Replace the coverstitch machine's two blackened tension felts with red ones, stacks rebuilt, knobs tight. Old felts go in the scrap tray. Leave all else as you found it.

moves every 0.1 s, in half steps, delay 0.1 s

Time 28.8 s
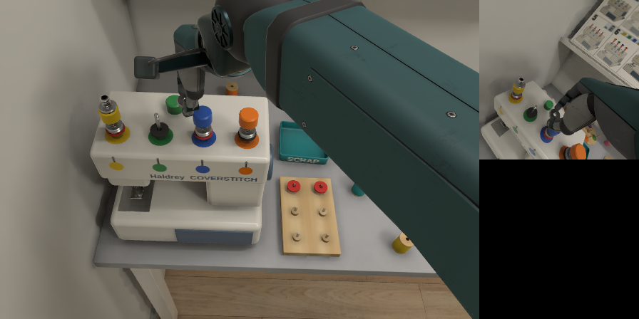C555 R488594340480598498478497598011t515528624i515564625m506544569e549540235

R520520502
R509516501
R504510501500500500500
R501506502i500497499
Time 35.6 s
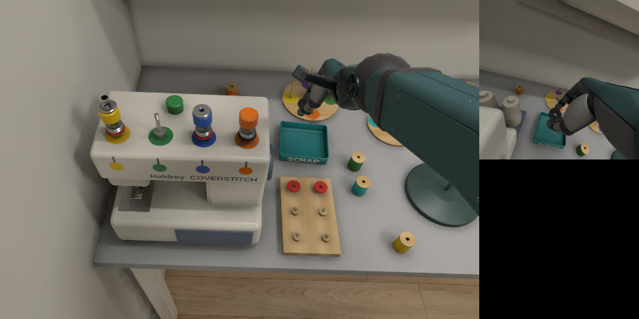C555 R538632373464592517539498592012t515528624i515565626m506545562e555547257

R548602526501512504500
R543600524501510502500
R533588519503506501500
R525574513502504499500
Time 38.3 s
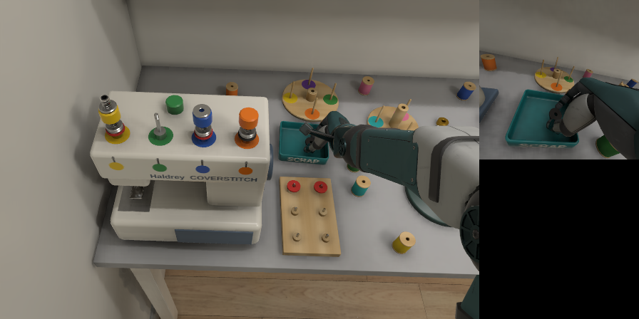C555 R547668381464591521546497589019t514523624i515569626m506545562e557563278

Rt501499500i501502500m500500506
Rm500500506
Ri500499500m500500506
hold
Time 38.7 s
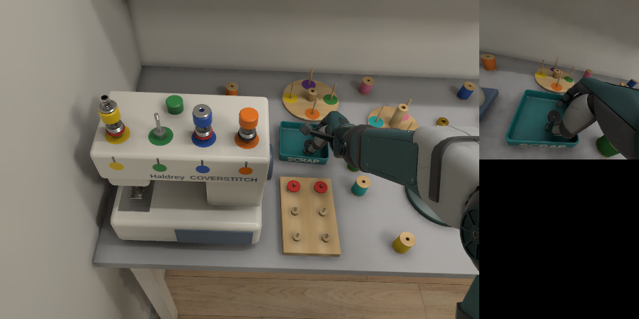C555 R547668381464591521546497589022t515521624i516573626m506544571e557563278

hold
R500476500i500501500
R499450498
R495428485500498500500
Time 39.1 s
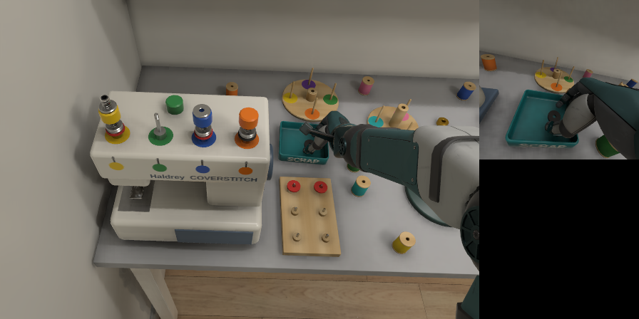C555 R547665381464591521546497589022t515521624i515573626m506544574e557561276

R492422469499496498500
R487426447495488491500i500499500
R481440428493480483500
R477464415491472480500
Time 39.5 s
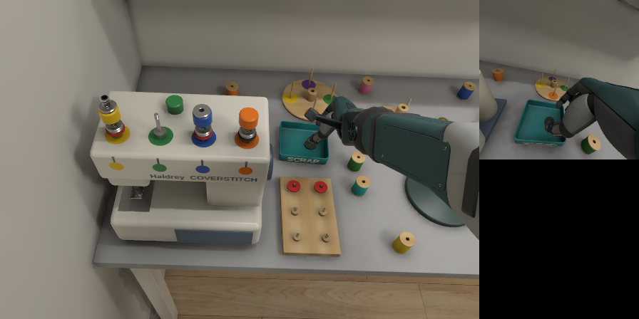C555 R546650373467593518541497591022t515521624i515573626m506544574e556551263

R475486409491470478500
R471516410493470479500
R470536419495474485500
R473548442497484490500
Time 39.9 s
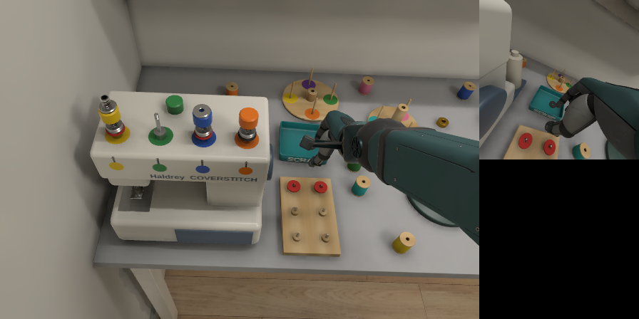C555 R541650354479597508521496598022t515521624i515573626m506544574e555545252

R481546466497492497500
R487538485497496499500
R492524494
R497514497
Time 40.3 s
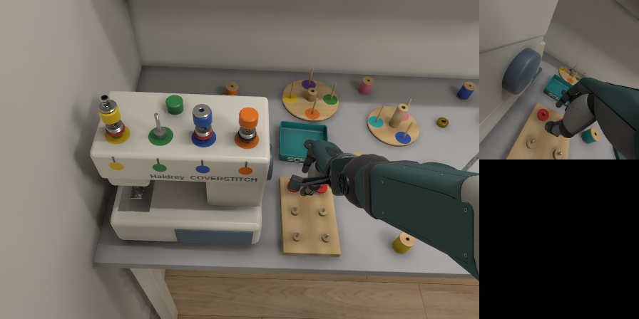C555 R538658348481598505515497599022t515521624i515573626m506544574e554546254

R498508501
hold
R500500500
hold
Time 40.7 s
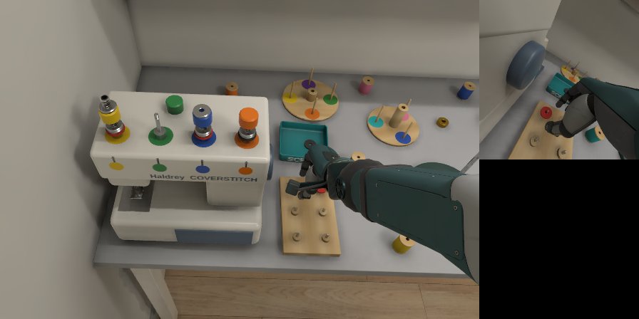C555 R538660348481598505515498599022t515521624i515573626m506544574e554546255

hold
hold
R493506504500498500500
R488512508
R485520511500498500500
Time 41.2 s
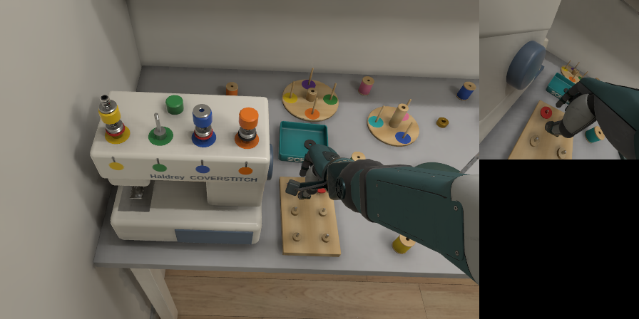C555 R537660348481598505514497599022t515521624i515573626m506544574e553547256

R485524511500498500500
R490522507
R495516504
R498508501
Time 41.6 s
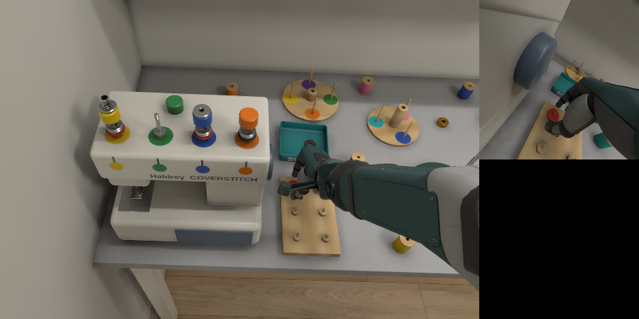C555 R535665350480598505513498599022t515521624i515573626m506544574e552549260

hold
hold
Rt500505500i500494500
hold
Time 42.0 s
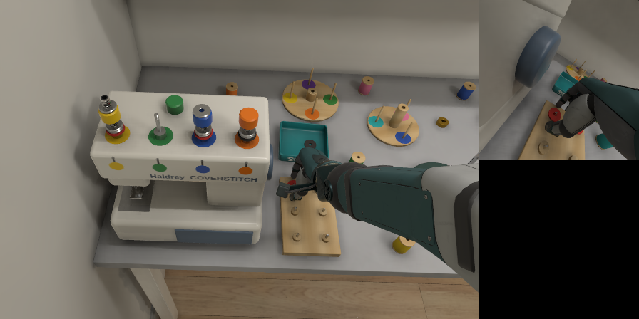C555 R534665350480598505513498599021t515522624i515572626m506544574e552549261

Rt500505500i500494500
Rt500504500i500494500
Rt500504500i500494500
Rt500502499i500496499
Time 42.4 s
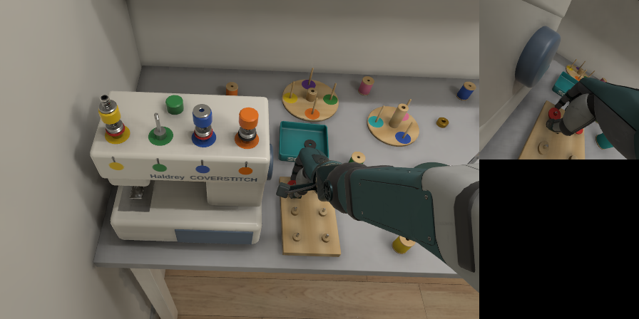C555 R534665350480598505513498599014t515526625i515566626m506544574e552549261

Rt500506498i501493497m500500499
Rt501510497i502490496m500500497
Rt501511497
Ri501491498m500500497
